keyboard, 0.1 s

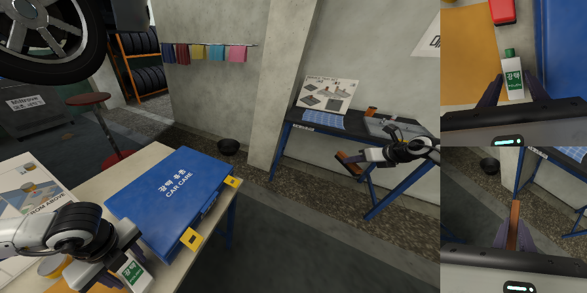R 589 447 498, 0 77 64, 100 0 1, 21. L -250 522 125, 0 100 0, 52 0 85, 56. Base. Camera 558, 0 59 80, 100 0 0

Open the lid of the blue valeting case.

R> x21 L> d2 r21 w2 q1 z40
